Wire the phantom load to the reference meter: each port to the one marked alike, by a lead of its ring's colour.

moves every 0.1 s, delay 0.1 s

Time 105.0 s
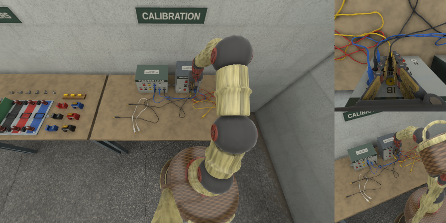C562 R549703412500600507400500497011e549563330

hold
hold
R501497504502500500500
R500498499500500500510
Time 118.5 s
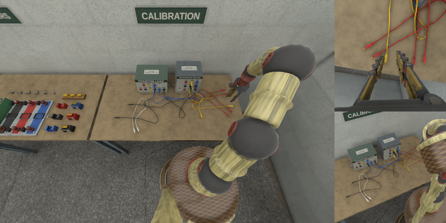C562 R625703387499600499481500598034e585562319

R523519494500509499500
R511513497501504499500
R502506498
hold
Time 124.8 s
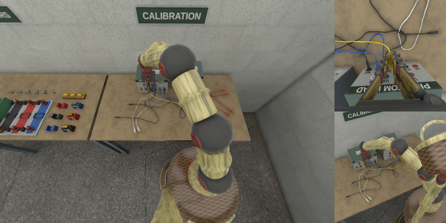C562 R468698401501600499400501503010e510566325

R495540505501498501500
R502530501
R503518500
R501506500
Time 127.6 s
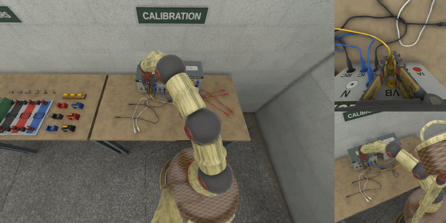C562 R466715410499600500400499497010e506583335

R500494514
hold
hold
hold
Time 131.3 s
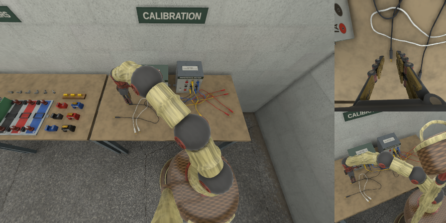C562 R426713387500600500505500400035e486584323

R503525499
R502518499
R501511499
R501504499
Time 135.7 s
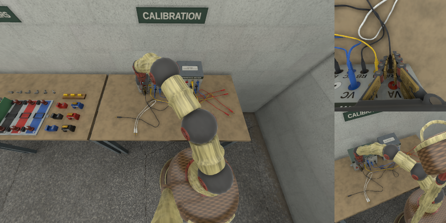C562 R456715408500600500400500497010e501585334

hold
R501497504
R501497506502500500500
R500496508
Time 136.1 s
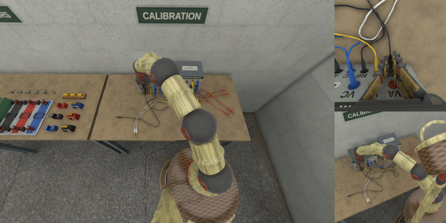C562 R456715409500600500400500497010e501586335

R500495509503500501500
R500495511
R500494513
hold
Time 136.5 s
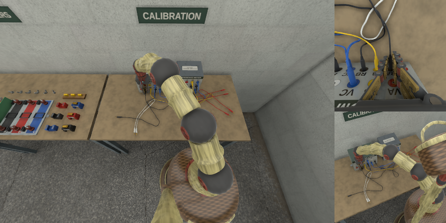C562 R456715412499600500400499497010e500587337

hold
hold
R501496503502500500500
R501498499500500500511
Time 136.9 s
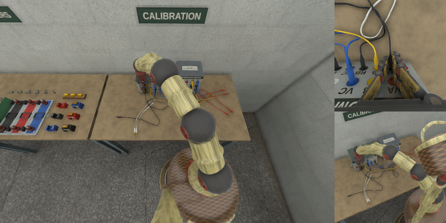C562 R456715412500600500400500497010e500588337

R501498498
hold
hold
hold
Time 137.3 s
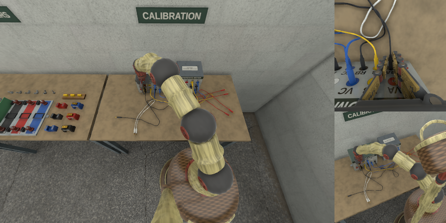C562 R456715411500600500400500497018e500587335

hold
R501496498
R501488497
R502476496
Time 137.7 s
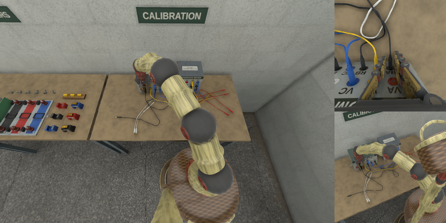C562 R456713410500600500400500497021e501586334

R506460492500502500500
R514450487500505500513
R532455483500510500500
R550469480500515500500
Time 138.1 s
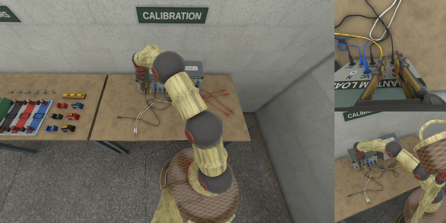C562 R460698407499600501400499502021e504575329

R560481480500519500500
R561485482500521499500
R561490483500522499500
R562492483500524499500
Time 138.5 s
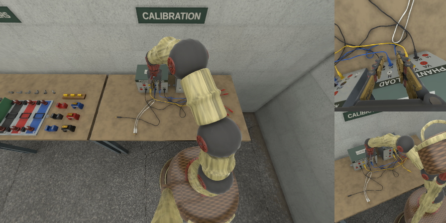C562 R486690399500600502406499534034e520558319

R563493483500525499500
R563494484500526499500
R562496485500526499500
R562497485500527498500
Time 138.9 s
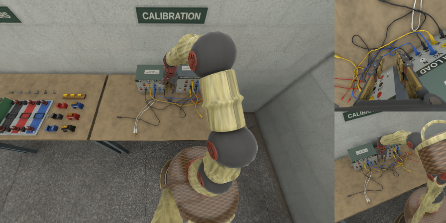C562 R509688393500600503422499562034e530552314

R562499485500528498500
R562500485500528498500
R563501485500528498500
R563502485500528498500
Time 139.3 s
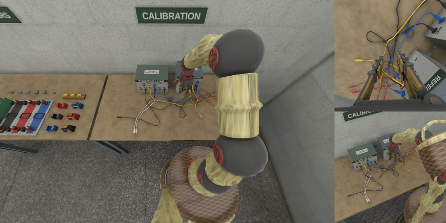C562 R535688387503600502453499588034e541548310

R562503486500528498500
R562504486500527498500
R563506485500527498500
R563507485500527498500
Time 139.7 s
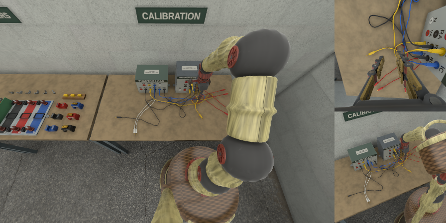C562 R561690382505600501492500600034e551547307

R563508486500526498500
R562509487499525498500
R562511486499524498500
R562513486499522498500
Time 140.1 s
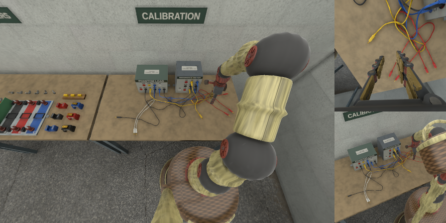C562 R590695376506600497533501594034e565549308

R562516486500521498500
R559519487500519498500
R548524489500515498500
R534526492499510498500
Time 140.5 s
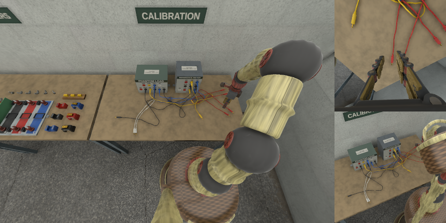C562 R613703371505600495558501582034e578556312

R517523495500505498500
R504517498
R499508499500500499500
R499501500
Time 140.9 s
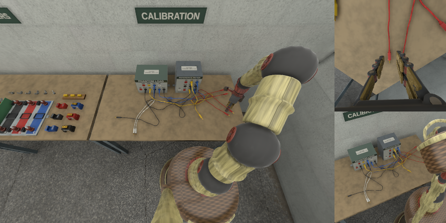C562 R618711369506600494562501579034e582561315

hold
hold
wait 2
R498499499
hold
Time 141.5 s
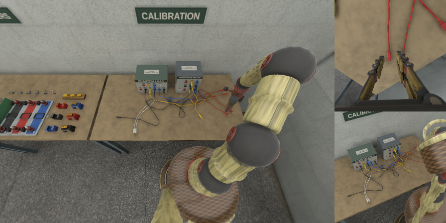C562 R618711370507600494561500579034e582561315

R498498499
hold
hold
R497511499500502500487
R495524499500503500500
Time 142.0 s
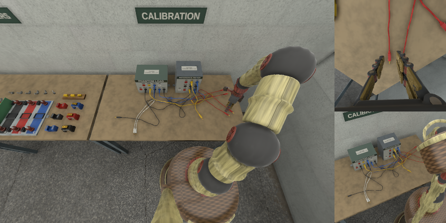C562 R617711370507600494561500579034e581561315

R495530498500502500500
R497525499
R498518498
R499510499
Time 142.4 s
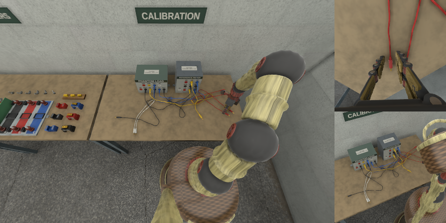C562 R616723369506600494564501577028e583568320

R499504498
hold
hold
R500501499500500500479
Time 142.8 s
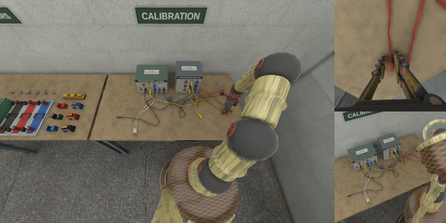C562 R616725370506600495564500577021e584570321

hold
hold
hold
hold
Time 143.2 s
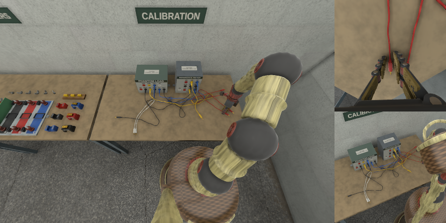C562 R616725370506600495564500577021e584570321

hold
hold
hold
hold
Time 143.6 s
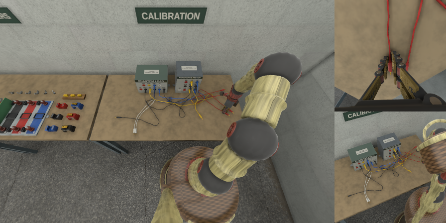C562 R616726370506600495564500577009e584570321

hold
R498490498
R495479499499497500500
R487464504500488500500
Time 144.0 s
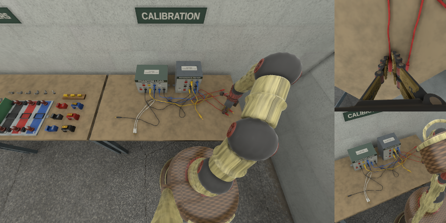C562 R616725369506600495564500577009e584569320

R475457507500479500500
R466457511500472500500
R461464513499469500500
R459470515499467500500
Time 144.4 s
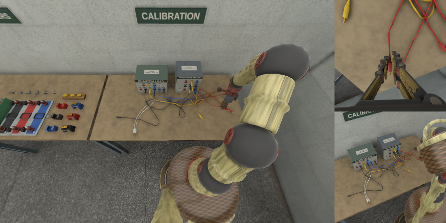C562 R607709373508600497540499592009e575558315

R459473516500465501500
R458476515500464501500
R458478514500464501500
R458480514500464501500
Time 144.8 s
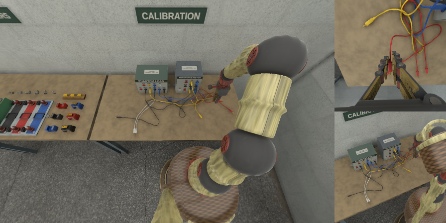C562 R590698379509600501490500600009e564551311

R458480515500464501500
R457482515500464501500
R456484516500464501500
R455485516500464501500
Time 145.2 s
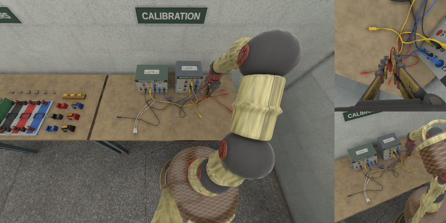C562 R572690386507600505441500581009e556547308

R454487517500465501500
R453490517500466501500
R453495517500467501500
R458508517500468501500
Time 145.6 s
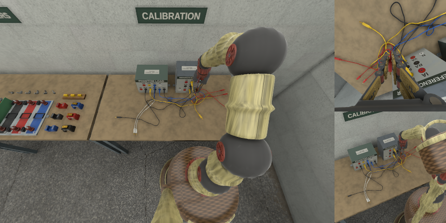C562 R553685393504600507409500541009e549547309

R466523515500471501500
R481541510500480501500
R494552505501489501500
R501552501
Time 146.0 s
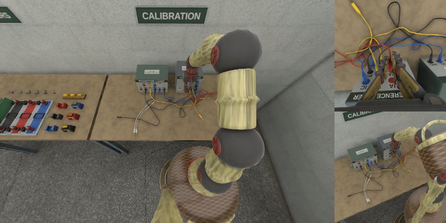C562 R538694399501600507400500501009e544553318

R503544500501499500500
R502530500
R501518499
R501507499
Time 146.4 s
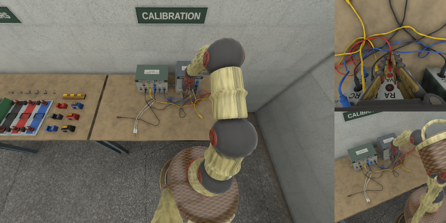C562 R538714400500600507400500497009e543564327

hold
hold
hold
hold
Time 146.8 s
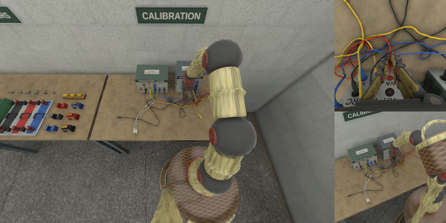C562 R538716400500600508400500497009e543565328

R501499499
R502499499
R503499499
hold
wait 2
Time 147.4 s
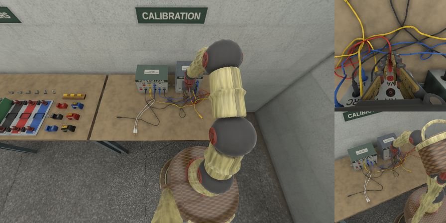C562 R539716400500600508400500497009e543565328

R501498504501499500500
R501498508501498500500
R501498509
R501498508
R501498507
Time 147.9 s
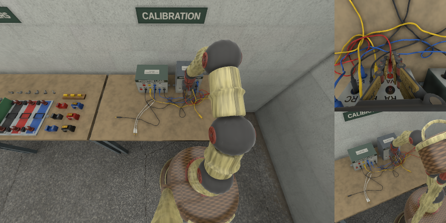C562 R539716403500600508400500495009e543566329

R500498505501500501500
R501497503
R501497502
hold
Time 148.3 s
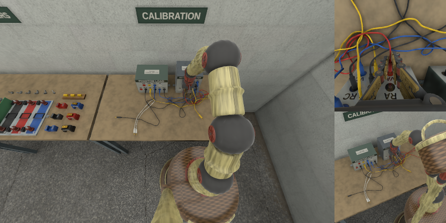C562 R538716405499600508400500495009e544567330

hold
R501497504
R501497507502500500500
R501496510503500500500
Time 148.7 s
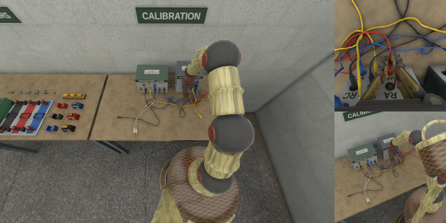C562 R538716406499600509400500495009e544568331

R501495510503500500500
R501494513503500500500
R501494514504500500500
R501494514
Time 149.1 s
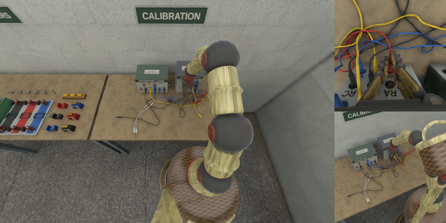C562 R538715408499600509400500495009e544568333

hold
hold
R501496505502501500500
R501498500500500500512
